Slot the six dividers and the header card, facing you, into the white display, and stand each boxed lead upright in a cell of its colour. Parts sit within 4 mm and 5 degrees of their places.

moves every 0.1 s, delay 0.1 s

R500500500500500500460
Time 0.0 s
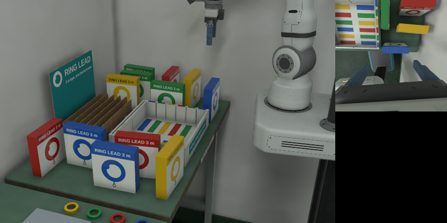C526 R543617647501600500522500598110e599514588

R495503498500498500460
R488507495500494500460
R474516489500488500460
R460525482500481500460
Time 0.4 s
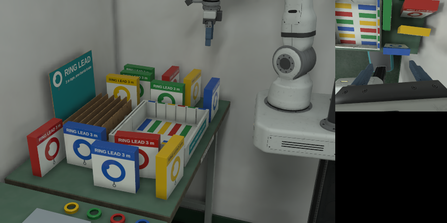C526 R539620645501600500514500599081e596515590

R450532477500476500460
R445535474500473500460
R444535474500472500460
R443536474499472501464
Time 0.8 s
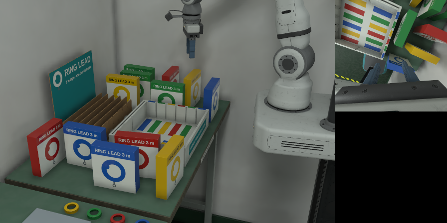C526 R517633637502600500478500598045e579519598

R443536474499472501500
R443536474500472501500
R443535474500472501500
R443536474500473501500
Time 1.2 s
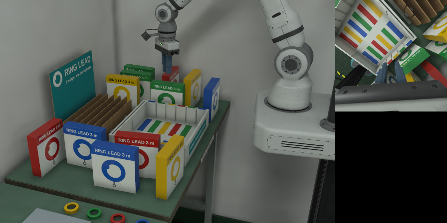C526 R494647628501600500443501582018e558528601

R443536474500473501500
R443536474500472501500
R445535475499472501500
R447534476499474500500
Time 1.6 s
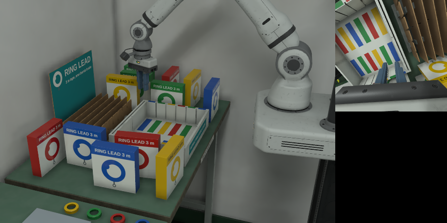C526 R471662619501600500417501555018e538543600

R456528480500478501500
R468519485500484501500
R482509493500491501500
R493503498
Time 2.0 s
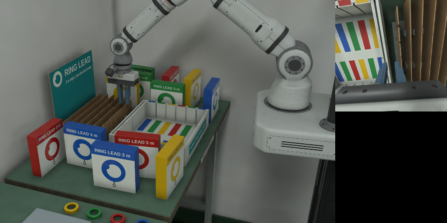C526 R457670613501600500406501534018e527554598

hold
hold
hold
hold
R499500500
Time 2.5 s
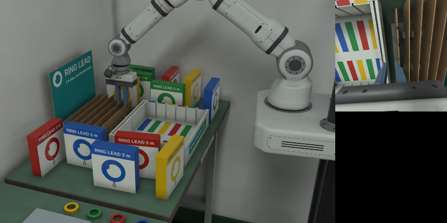C526 R457671613501600500406501534018e527555598

R494501499
R488504499
R485513502
R486521506
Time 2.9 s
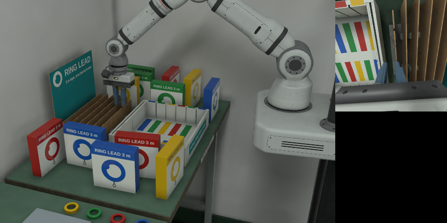C526 R453673613501600500406501534018e524558598

R492529506
R497530503
R500525500
R500516500
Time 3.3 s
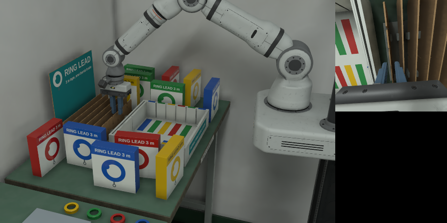C526 R451684615501600500406501534018e520566600

R500508500
hold
hold
R500499500500500500482
hold
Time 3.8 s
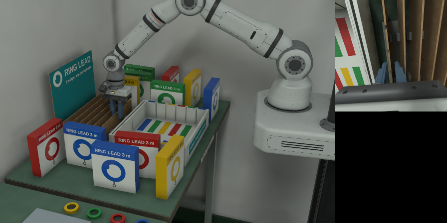C526 R451686615501600500406501534018e519568600

hold
R501500500
hold
hold
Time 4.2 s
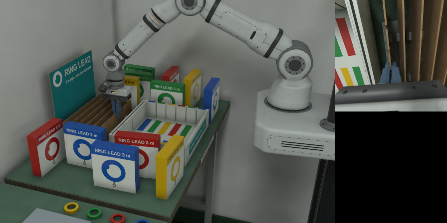C526 R451686615501600500406501534003e519568600

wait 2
R501492500
R501482500
R501464500
R502452500500502500500
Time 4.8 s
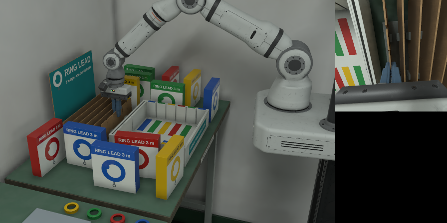C526 R451681615501600500406501534002e521564599

R509451497500509500500
R518460495500518500500
R530476491501530500500
R540490488501540499500
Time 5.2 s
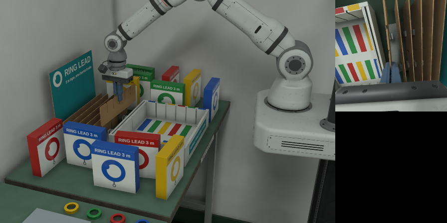C526 R455664614500600500413500549002e530550597

R547500486500545499500
R549502486500547499500
R550502486500548499500
R549502486500548499500
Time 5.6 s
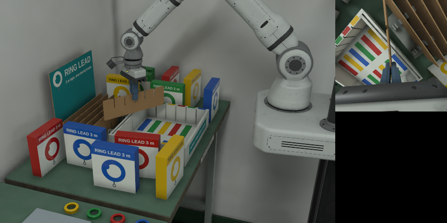C526 R474663607501600501458500591002e540540594

R547503486500547499500
R543503487500544498500
R534502490500534498500
R522501493500522499500
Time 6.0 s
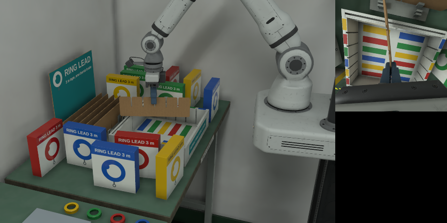C526 R492665601503600500520500598002e547533591

R511500497500511500500
hold
hold
hold
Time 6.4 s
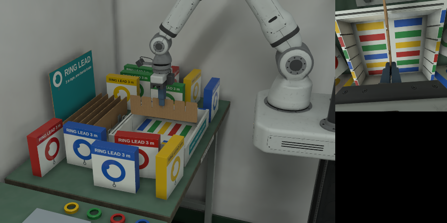C526 R496665599503600500533499594002e549532590

hold
R500502500
R501504501
R501506501
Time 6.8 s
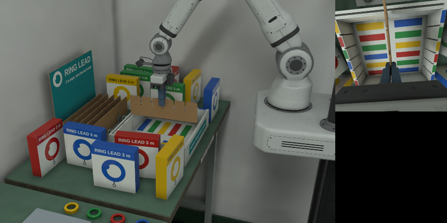C526 R496666600503600500533499594002e548533591

R501505500
R500505500
R500505500
R500505501
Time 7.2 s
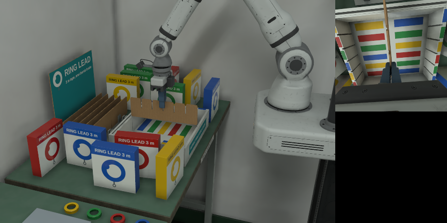C526 R496668600503600500533499594002e547533591

R500505501
R500505501
R500506500
R500505500
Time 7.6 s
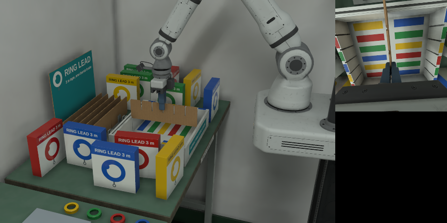C526 R496670600503600499533499594002e545535591

R501505500
hold
hold
R500500500
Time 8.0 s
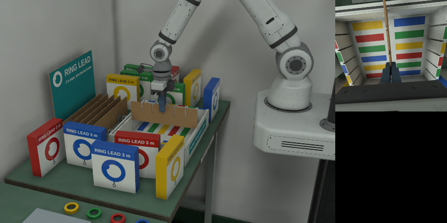C526 R496671600503600499533499594002e545536591

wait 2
R500505500
R501512500500500501500
R501521500500500502500
R501526499
R501526499
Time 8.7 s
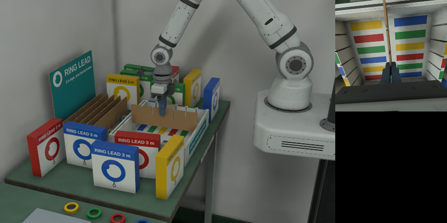C526 R496677600502600500533500594002e540539592

R500522500
R500515500
R500509500500500501516
R500504500
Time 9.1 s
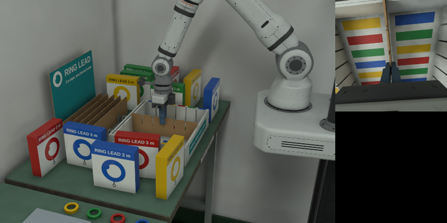C526 R496685600501600500533500594002e535544593

hold
hold
hold
hold
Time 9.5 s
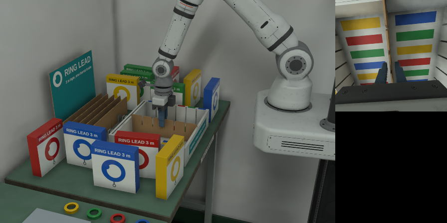C526 R496686600501600500533500594018e535544593

R500493500
R499485500500499500500
R493473502500494500500
R485466507500487500500
R471467518500475500500
